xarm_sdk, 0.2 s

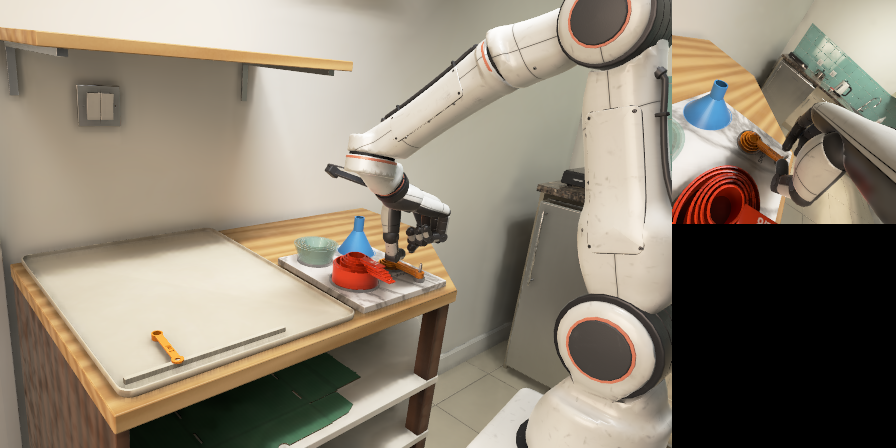R 503 -248 953, -1 -19 -98, -7 -98 19, 6, tips 25 47 154, 26 87 157, 9 61 105, -14 57 94, -30 55 84. Base. Camera -15 648 1328, 60 -75 -30, -76 -64 9
arm.set_servo_cartesian([503.0, -248.5, 952.6, 169.2, 0.0, -3.9])
arm.set_gripper_position(37)
arm.move_thumb(24.6, 46.8, 154.3)
arm.move_index(25.6, 86.7, 157.0)
arm.move_middle(8.5, 61.4, 104.7)
arm.move_ring(-14.0, 57.3, 94.1)
arm.move_little(-30.5, 55.2, 84.2)
base.move(0.0, 0.0, 0.0)

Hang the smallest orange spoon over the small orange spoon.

arm.set_servo_cartesian([503.5, -246.3, 956.9, 169.3, 0.1, -3.9])
arm.set_gripper_position(36)
arm.move_thumb(24.5, 46.6, 154.3)
arm.move_index(25.6, 86.5, 156.8)
arm.move_middle(8.4, 61.9, 104.5)
arm.move_ring(-14.0, 57.5, 94.2)
arm.move_little(-29.5, 55.1, 83.7)
base.move(0.0, 0.1, 0.0)
